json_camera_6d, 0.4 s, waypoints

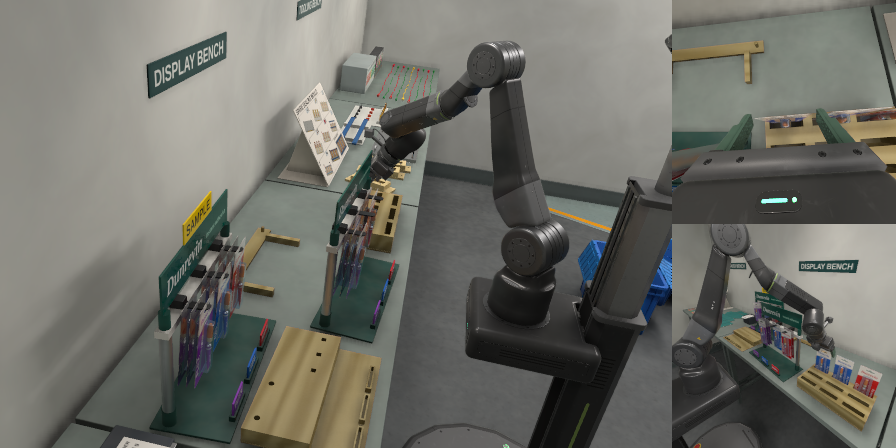R 66 -115 1730, -64 62 45, 19 -44 88, 91. Base. Camera 880, 10 -88 -47
{"arm": {"position": [0.066, -0.115, 1.730], "rotation": [-0.743, -0.649, -0.162, 0.194, -0.441, 0.876], "gripper": 0.091}, "base": [0.000, 0.000, 0.000]}

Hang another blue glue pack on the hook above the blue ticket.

{"arm": {"position": [0.062, -0.111, 1.732], "rotation": [-0.744, -0.648, -0.165, 0.194, -0.446, 0.874], "gripper": 0.091}, "base": [0.000, 0.000, 0.000]}
